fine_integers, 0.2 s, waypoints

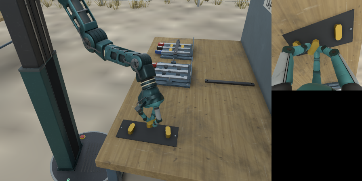R 476 -360 60, 0 0 -100, -50 86 0, 11, tips 0 -28 152, 6 3 152, -5 3 152. Base. Camera 466 -1010 651, -6 82 -56, 100 4 -4
47645,-35989,5971,-8208,30318,-69,1050,0,-2793,15187,574,331,15156,-528,305,15179,0,0,0

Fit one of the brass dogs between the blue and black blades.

48154,-32813,7760,-9111,29992,189,1525,0,-920,14406,-1569,-936,13502,1799,-1053,13406,2,0,-1
